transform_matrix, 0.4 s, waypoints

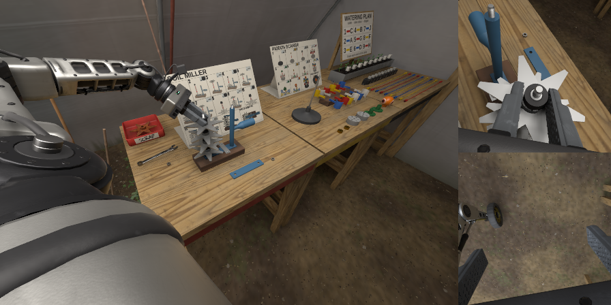R 160 -553 1091, 0 0 -100, 0 -100 0, 110. L 404 448 995, 46 -61 -64, -80 -60 0, 25. Base. Head 42 43. Camera 101 56 1301, 54 50 -68, 68 -74 0
right matrix: 1.000 0.000 0.000 0.160 0.000 -1.000 0.000 -0.553 0.000 0.000 -1.000 1.091; gripper: 0.110
left matrix: 0.384 -0.801 0.459 0.404 -0.514 -0.599 -0.614 0.448 0.767 0.000 -0.642 0.995; gripper: 0.025
base: 0.000 0.000 0.000
head: 0.742 0.748

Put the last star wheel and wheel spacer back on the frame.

left matrix: 0.383 -0.801 0.459 0.404 -0.515 -0.598 -0.614 0.448 0.767 -0.002 -0.642 0.992; gripper: 0.042
head: 0.740 0.748
